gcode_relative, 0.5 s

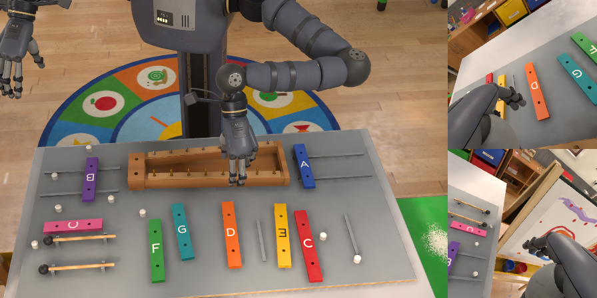R 518 -221 298, 0 0 -100, 100 0 0, 96, tips 15 -12 123, 21 106 124, 4 106 125, -13 107 122, -28 104 102. L 494 267 114, -3 -10 -99, -84 -54 8, 71, tips 15 -5 124, 24 -90 126, 6 -92 125, -10 -40 66, -22 -39 59. Camera 1389 499 1104, -68 -19 -71, -28 96 1

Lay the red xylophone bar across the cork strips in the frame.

T2 G91 G1 X62.6 Y121.8 Z-26.4 A3.1 B-1.1 C41.4 S48.1
T2 M100 (thumb) -0.4 -7.9 0.0
T2 M100 (index) 0.0 8.3 -0.5
T2 M100 (middle) 0.0 8.4 -0.4
